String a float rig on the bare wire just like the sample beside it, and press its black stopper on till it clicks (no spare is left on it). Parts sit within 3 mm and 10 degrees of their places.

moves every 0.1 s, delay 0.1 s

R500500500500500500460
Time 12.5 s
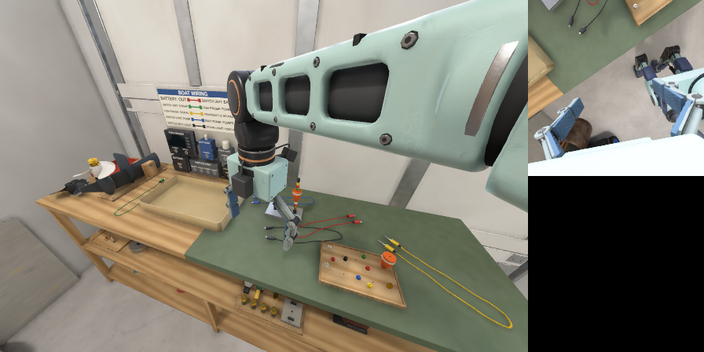C532 R497579319499600501580501440138e539508242

R504501500501499500460
R511503501501496500460
R524506503503492500460
R536510507505489500460
R545512509506486500460
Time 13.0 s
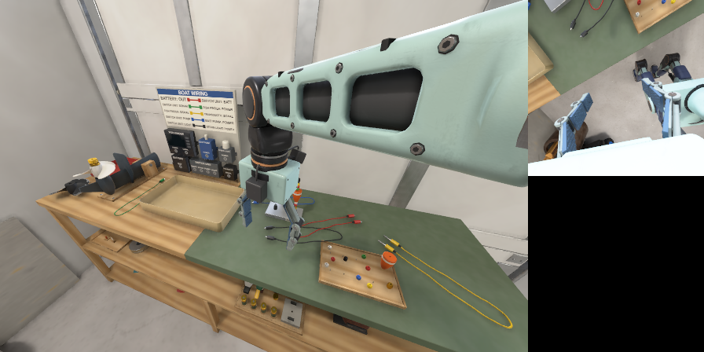C532 R504581320499600504585503448099e540507238

R550514511506484500460
R551514511506484500460
R551514510507483499462
R551514510508483499500
R551514508507483500500
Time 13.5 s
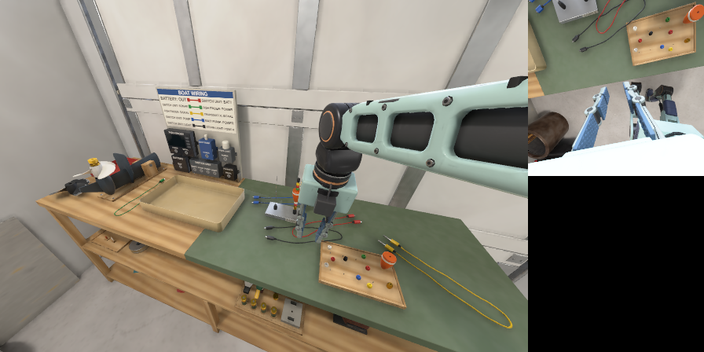C532 R534590327496598517598508480025e543507228

R552514506507483499500
R552514504507483499500
R550514501507483499500
R550515499507482499500
R551515496507482499500
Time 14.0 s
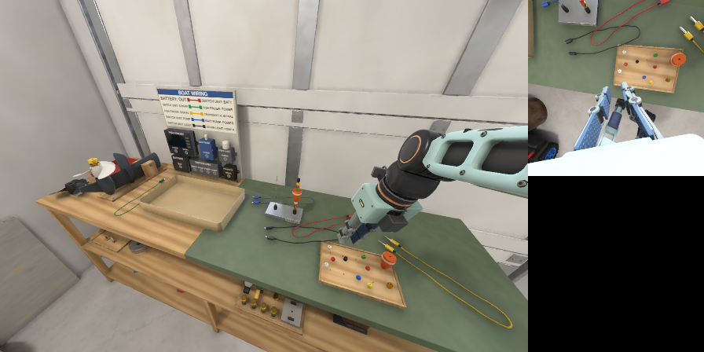C532 R563598329488595528599508513025e545507229

R550515494507483499500
R550515492507483499500
R550514492507482499500
R545513493507483499500
R538512493507483499500
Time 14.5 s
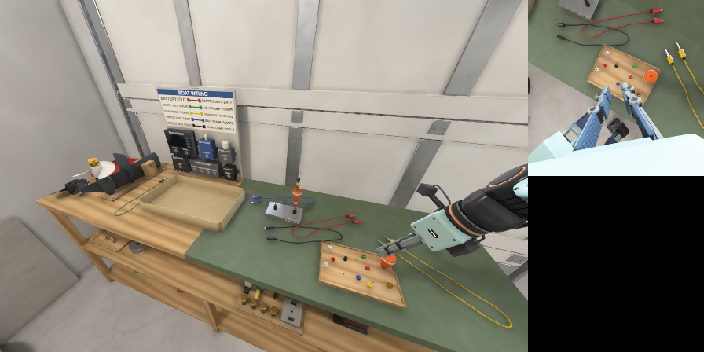C532 R588605325479592534590505542025e550507238

R532514495506486499500
R528520498504491499500
R521522500
R510519500
R503512500
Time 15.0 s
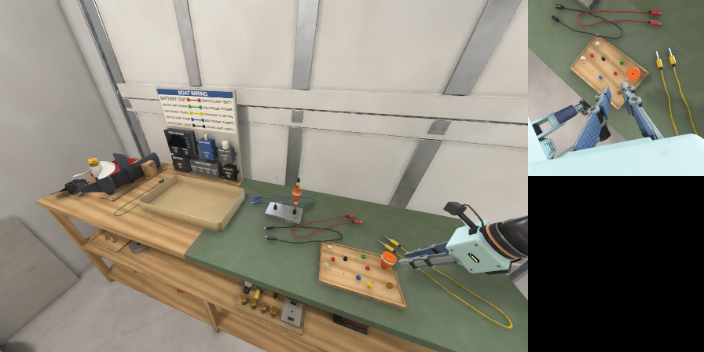C532 R603615323473589537581500558025e559511251

hold
R500501500500499500500
hold
hold
R499503500
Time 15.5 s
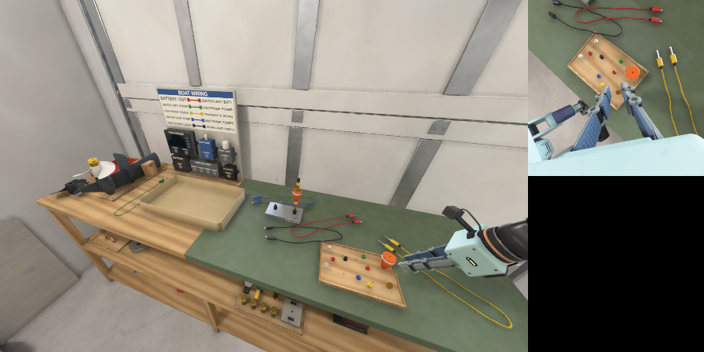C532 R604617324473589537581500559025e560511253

R499509500
R498519500
R496529501
R495536501e507507518
R496537501
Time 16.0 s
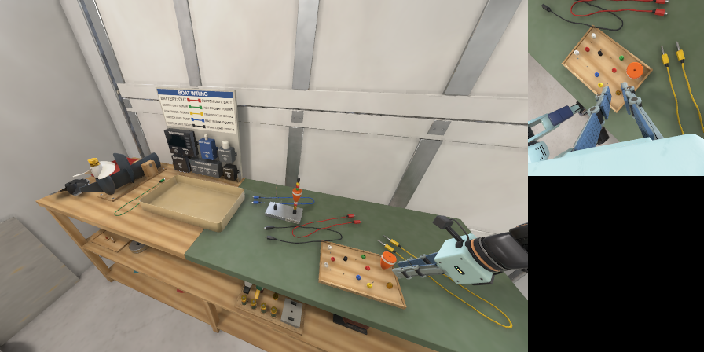C532 R602627324473589537581500559025e562513257

R497530501
R498520500
R498510500
R499504500
hold
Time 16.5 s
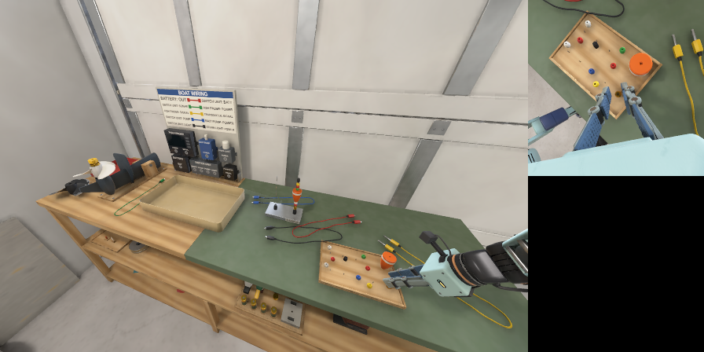C532 R601639324473589537581500559025e566517264

hold
hold
R500502500
R500506500
R500511500499500499500
R501514501
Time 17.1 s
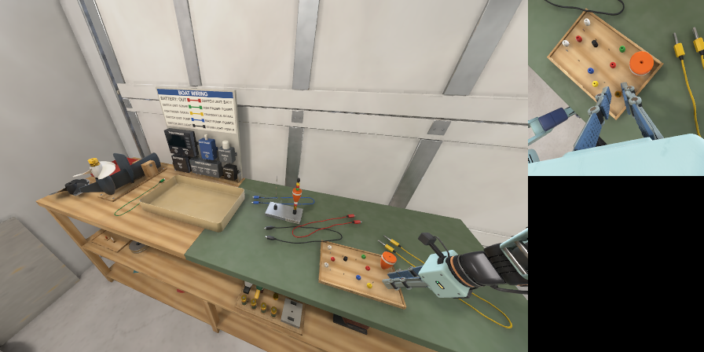C532 R601641324473589537581500558025e567517264

R500512501
R501508500
hold
hold
R499500500500500500486
hold
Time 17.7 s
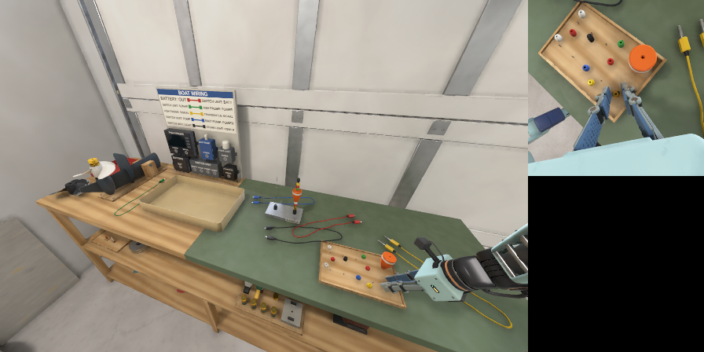C532 R601646324474589536581500558025e569519267

hold
hold
hold
hold
R500500500500500500495
hold
